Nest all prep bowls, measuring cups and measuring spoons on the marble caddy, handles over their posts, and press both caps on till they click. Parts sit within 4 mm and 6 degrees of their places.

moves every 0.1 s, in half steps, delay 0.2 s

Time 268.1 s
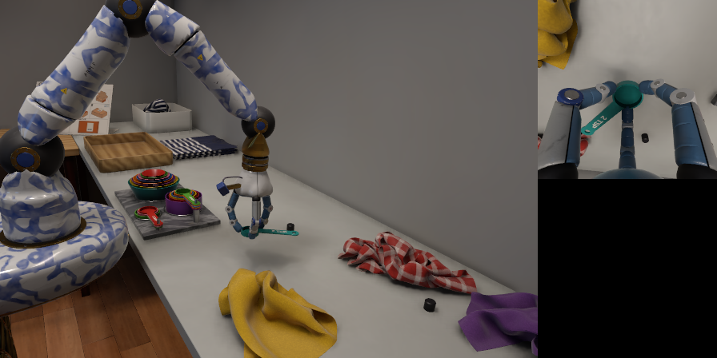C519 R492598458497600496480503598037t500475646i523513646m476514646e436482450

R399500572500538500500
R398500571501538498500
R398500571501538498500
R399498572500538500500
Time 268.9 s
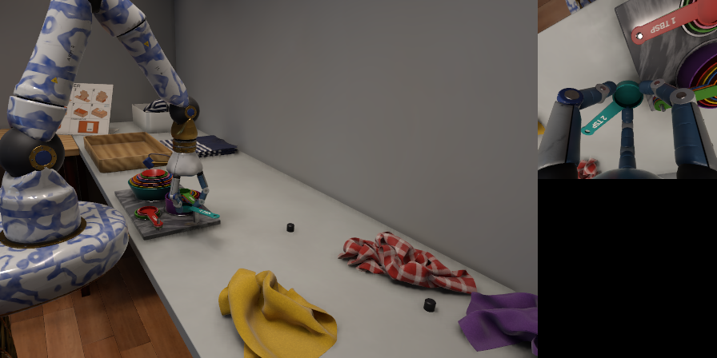C519 R447598490499600498538502593037t500475646i523513646m476514646e410472459

R404500569502536501500i486494494
R413500562503534499500e460502524
R435500548503526499500
R456500531502516501500
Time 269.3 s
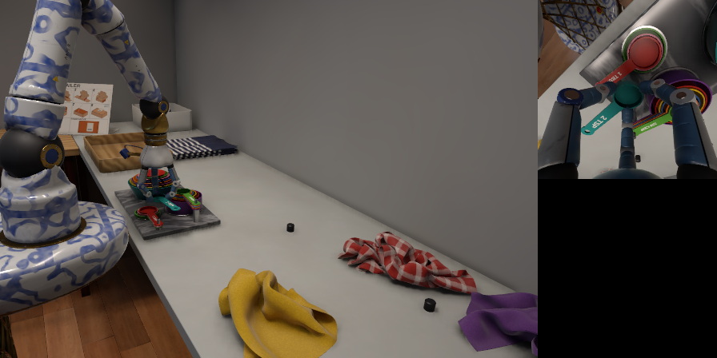C519 R426598505500600499562501578037t500475646i523513646m476514646e400471463

R480498516
hold
R500500500
hold
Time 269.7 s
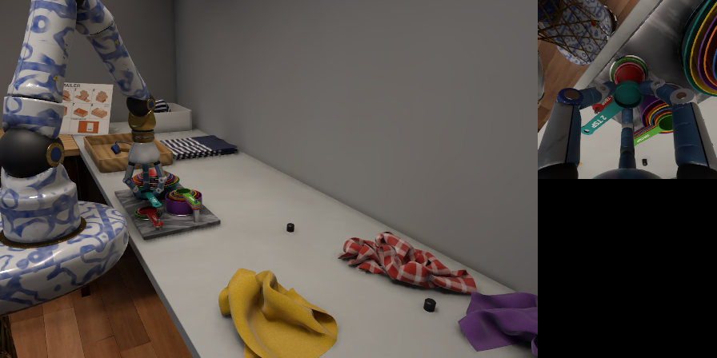C519 R418598511500600500570500571037t500475646i523514646m476514646e395472466

hold
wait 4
R502516501
R501532503
R499538504501498498500
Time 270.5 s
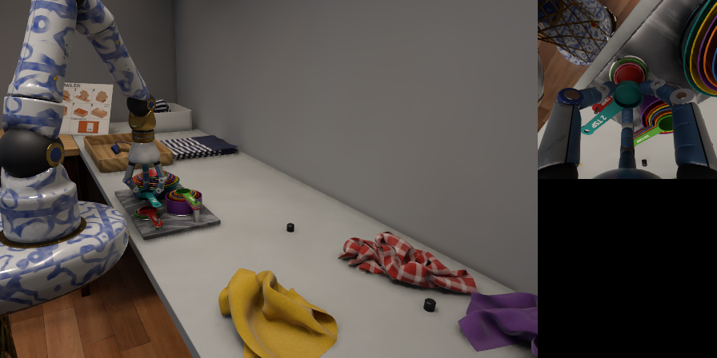C519 R418598511500600500570500571037t500475646i523514646m476514646e395472466

R499536502
R498532499
R500526500i486492494m515493494
R500514500
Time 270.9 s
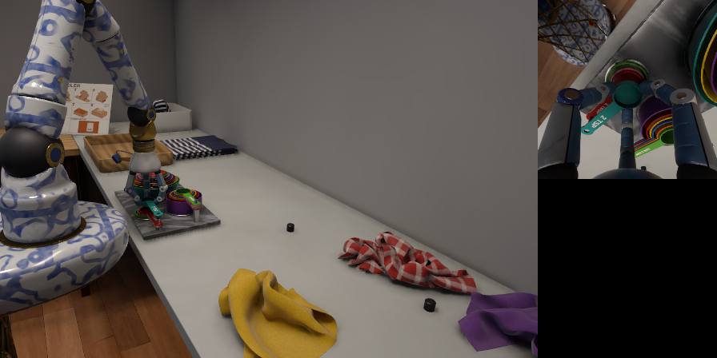C519 R418606511500600501569499572037t500475646i523514646m476514646e397475472

hold
hold
Rt500506498i493496497m507496497
Rt500499500i499500500m500499500
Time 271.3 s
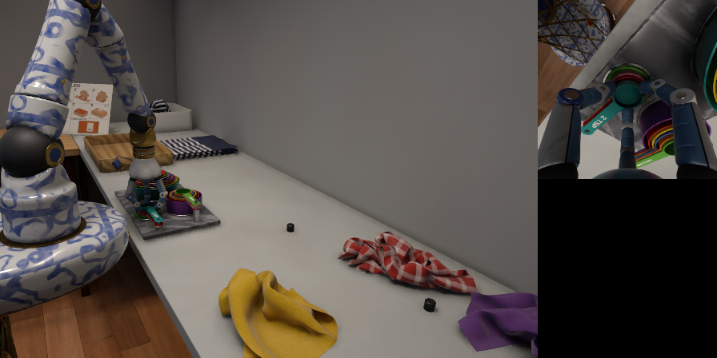C519 R418609511500600501569499572037t500475646i523513646m476515646e398476475

Ri501501500m499500500
Rt500498500i501501500m499501500
Rt500498500i502501500m499501500
Rt500497500i502501500m498501500
Rt500493500i506503500m494503500
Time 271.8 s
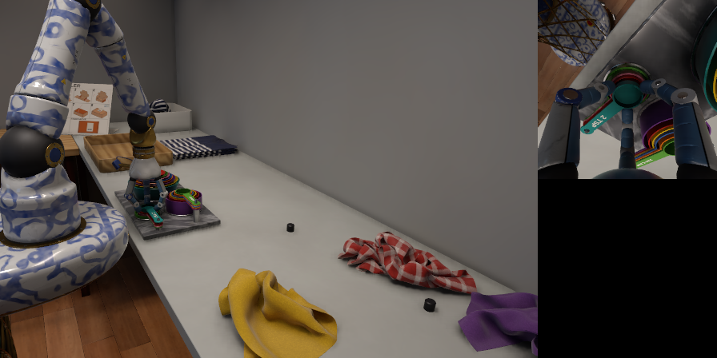C519 R418609511500600501569499572041t500473647i524514647m474515647e398476475

Ri505503500m496502500
hold
Rt500498500
R502486501
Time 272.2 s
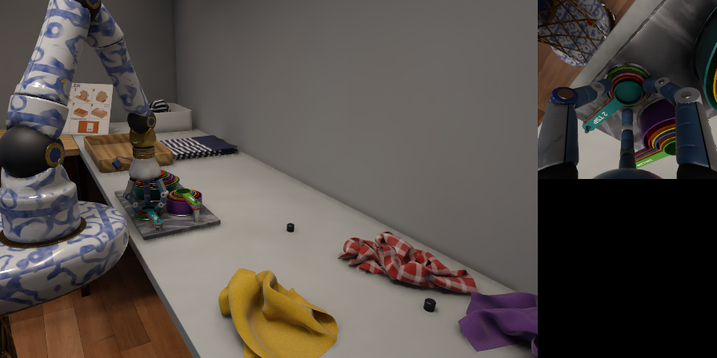C519 R418609511500600501569499572051t500467647i529517647m470518647e398476475

R503464499
R521442497500502500500
R554426495500506500500
R585428494499508502500
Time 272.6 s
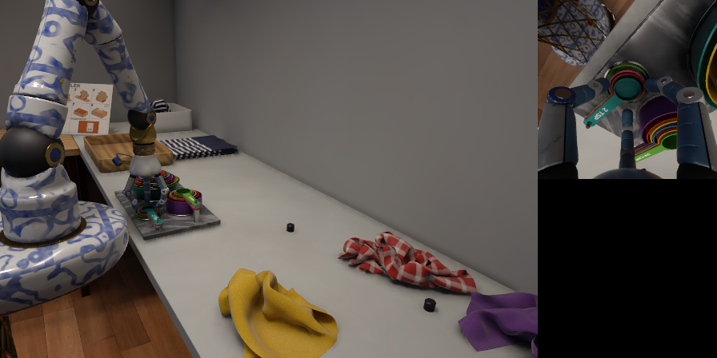C519 R418605511500600501569499572054t500465647i530518647m470518647e397475472

R608448492497510501500
R622468490498510499500
R628482489498512499500
R628492489500512500500
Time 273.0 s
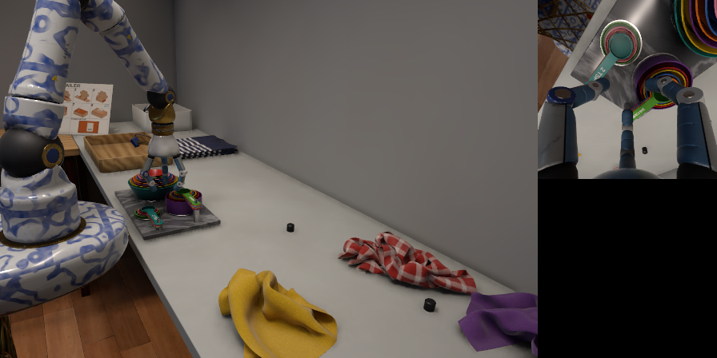C519 R435591510500600501573500568054t500465647i530518647m470518647e400472464

R629498490500512500500
R628500489499512497500
R626502490499510497500
R626504490501510498500
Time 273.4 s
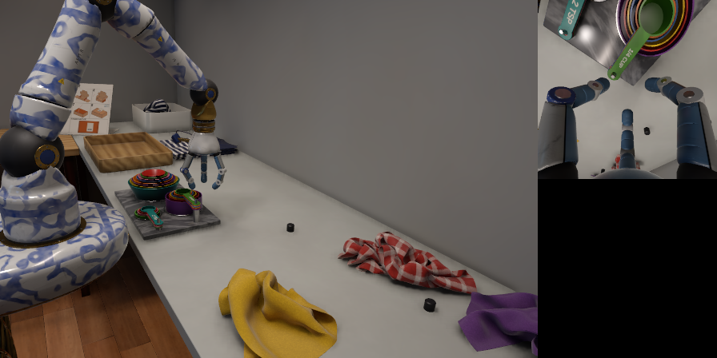C519 R463588508499600500579501561054t500465647i530518647m470518647e412477469

R628506489501512498500e571556523
R628512489501512498500e574564523
R625518492501512498500
R618532492501510498500
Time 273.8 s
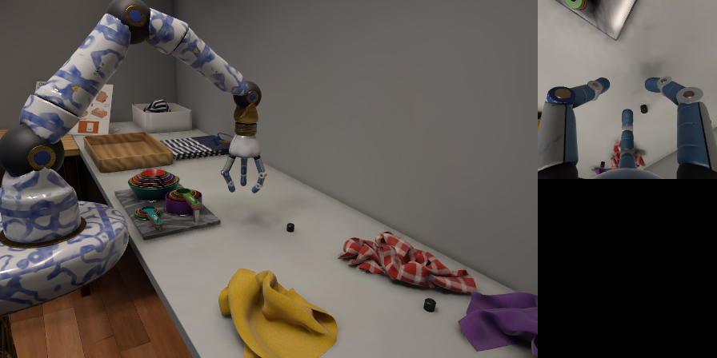C519 R492589505499600500584501554054t500465647i530518647m470518647e428488474

R605548490501510498500
R577554493501508496500
R539552499
R512536503
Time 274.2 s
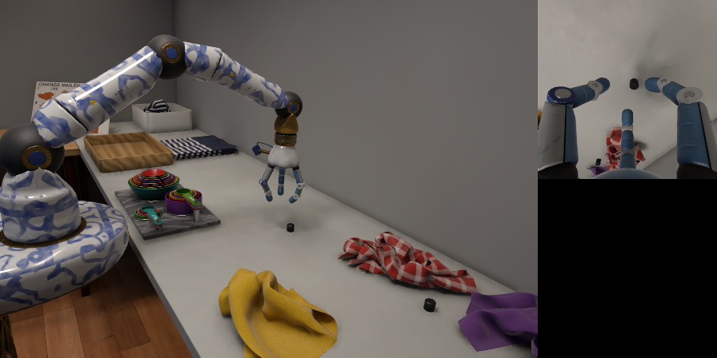C519 R517595503498600499588502547054t500465647i530518647m470518647e446507477

R502516501501500498500
R500504500
hold
hold
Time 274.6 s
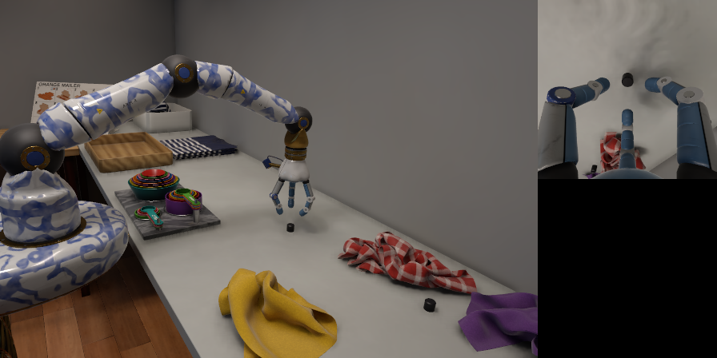C519 R523603503500600500589501546054t500465647i530518647m470518647e451514477

hold
R501526498t500503500i498498500m503498500
R504554498t500505500i496497500m504497500
R503558499t500505500m504497500
R500548500t500505500i495498500m505497500
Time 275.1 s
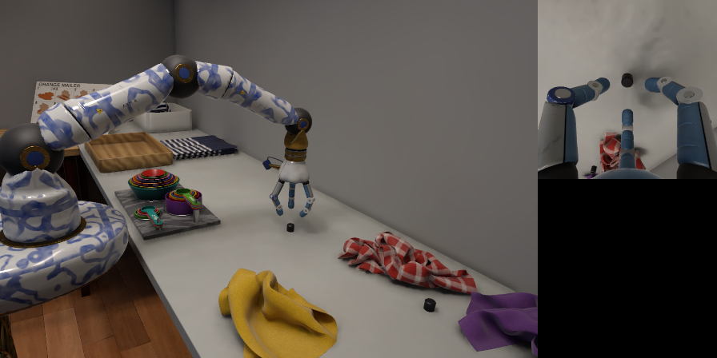C519 R523606503500600500589500546054t500465647i530518647m470518647e451515477

R498528499t500505500i495498500m505497500
R500508500t500505500i495498500m505498500
Rt500505500i496497500m505497500
Rt500505500i496497500m505497500
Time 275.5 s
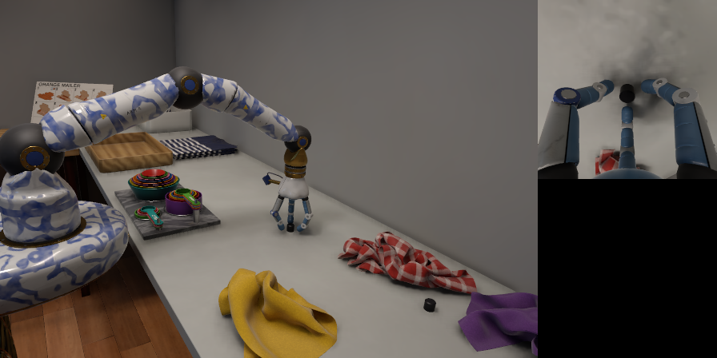C519 R523616503500600500589500546041t500472647i525515647m475514647e453520478

Rt500505500i496497500m505497500
Rt500505500i495498500m505497500
Rt500505500i495498500m505497500
Rt500505500i495497500m505497500
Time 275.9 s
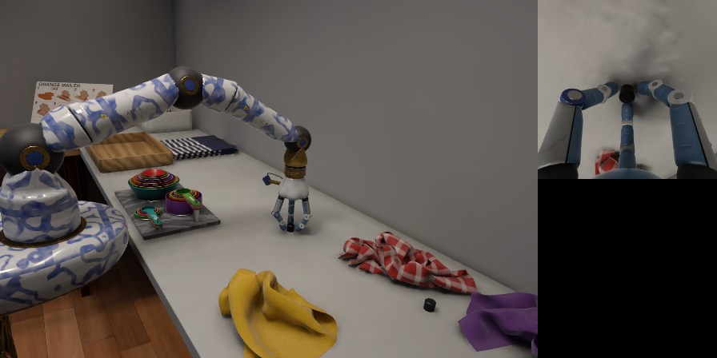C519 R523616503500600500589500546029t500478647i520511647m481511647e453520478

Rt500505500i496497500m505497500
Rt500501500i495497500m501500500
Rt500505497i494496496m507496496
Rt500513493i484491490m517490489
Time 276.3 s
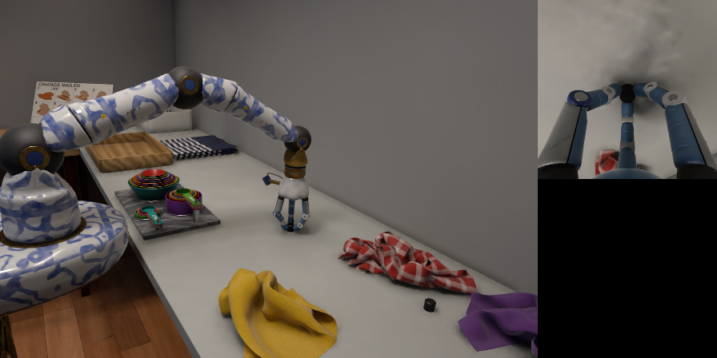C519 R523616503500600500589500546019t500483647i516509647m485509648e453520478

Rt500517492i481489488m521488487
Rt500515492i482490489m519489488
hold
hold
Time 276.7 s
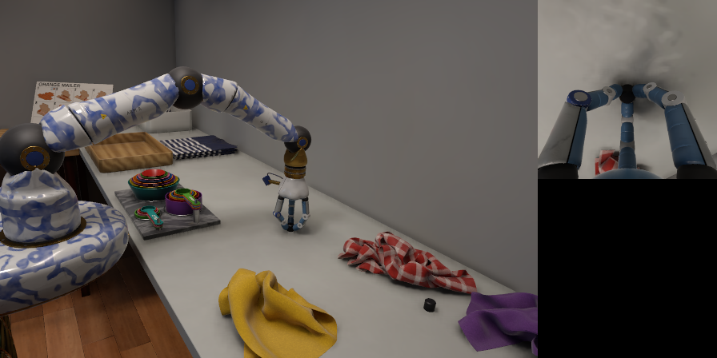C519 R523616503500600500589500546016t500484646i514508646m486508646e453520478

R500476500t500514493
R498450499500498500500
R488422499500490500500
R476404501500478500500
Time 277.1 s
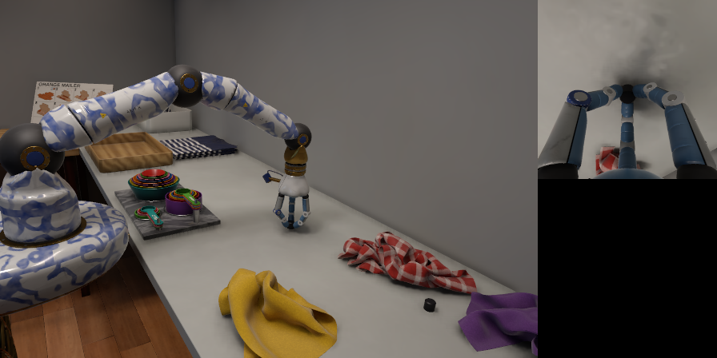C519 R523612503500600500589500546016t500484646i514509646m486508646e453519478

R452406500500458500500t500515492i481488488m520488487
R433424499500440500500t500517491i479487486m522487485
R422452501499430502500t500519490i476486484m525485483
R420474502499424502500t500520489i475485482m526485482
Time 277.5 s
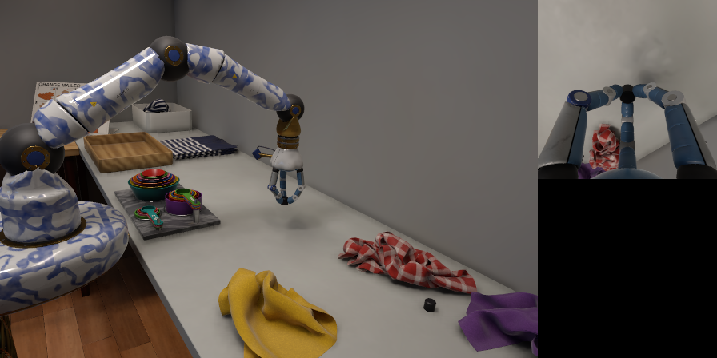C519 R516593503501600500575499566016t500484646i514509646m486508646e446505475

R418490501499424502500
R416496500499424502500
R418498501499424502500
R418500501499424502500
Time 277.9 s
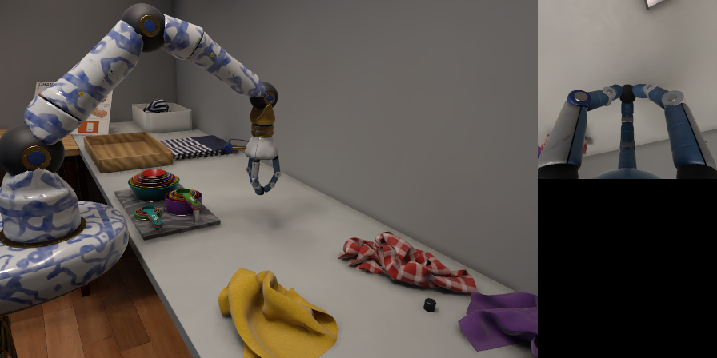C519 R498589503501600501528499596015t500484646i514508646m487508646e435489470

R418500501499426502500
R418498501499426502500
R418498501499424502500
R418500501501426503500e463476483
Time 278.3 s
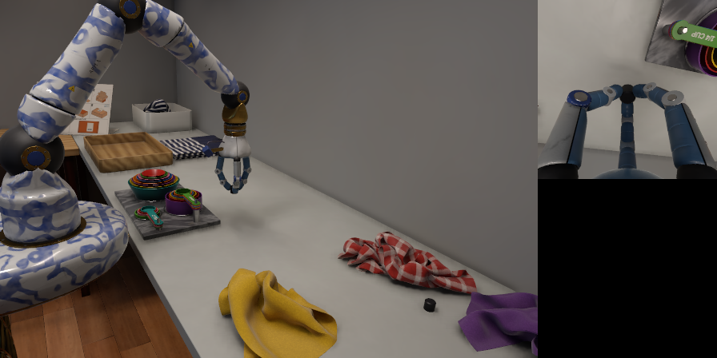C519 R479589503501600500470500595015t500484646i514508646m487508646e426481464

R422500501501430503500
R430498501499436502500
R448498499499452502500
R467500500499468502500
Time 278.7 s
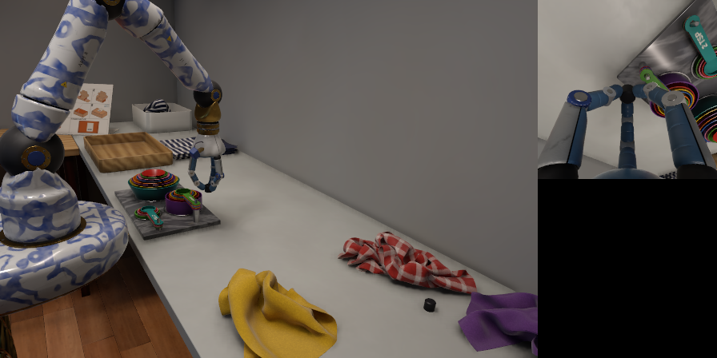C519 R462589503501600501424500565015t500484646i514508646m487508646e418475459

R484500499499484502500t500518491i478487486m523487485
R496500499t500514493i482490489m518489489
hold
hold
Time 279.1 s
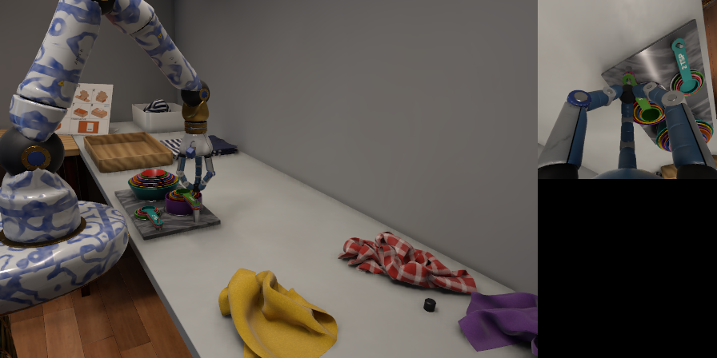C519 R455589503500600500412500548016t500484646i514508646m487508646e415473457

R500502500
R499506502
R499510502
R499512502
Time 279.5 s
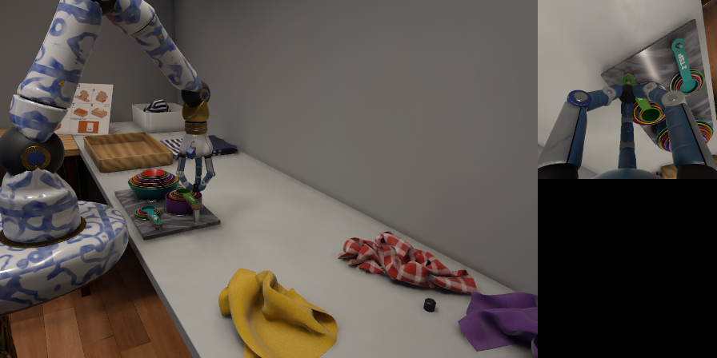C519 R455589503500600500412500548016t500484646i514509646m486507646e415473457

R500510500
R500510500501500498500
R497510501
R497510501
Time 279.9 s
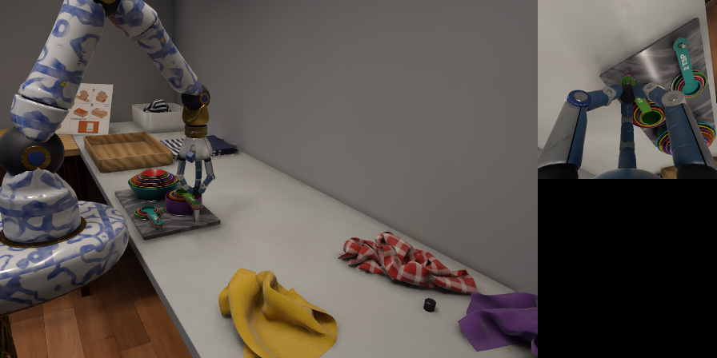C519 R455591503500600500412500548016t500484646i514509646m486507646e416474458

R500512500
R500512500
R499510502
R499510502
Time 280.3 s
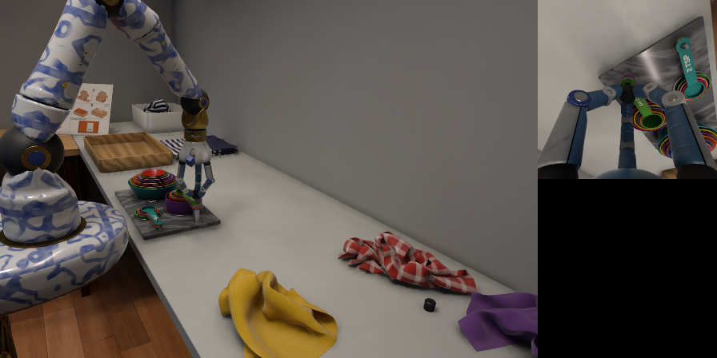C519 R455594503501600500412500548016t500484646i514509646m486507646e417475459

R500510500
R500512500
R500512500
R500510500
